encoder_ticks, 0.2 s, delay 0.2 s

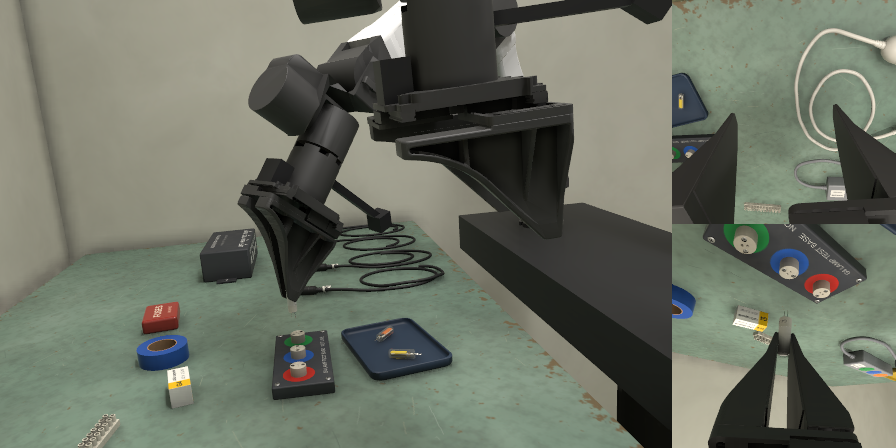R joints 37 32 88 23 91 1, 472 9 93, 50 35 -80, -58 82 0, 9. L joints 12 6 92 84 87 13, 297 228 206, -5 -4 -100, -2 100 -4, 75. Camera 449 611 290, -5 -98 -21, -99 7 -9
2471,2412,3048,2307,3087,2062,9,2190,2120,3093,3008,3038,2201,75

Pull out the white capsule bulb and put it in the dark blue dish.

2480,2424,2961,2467,3095,2087,5,2190,2120,3093,3008,3038,2201,75
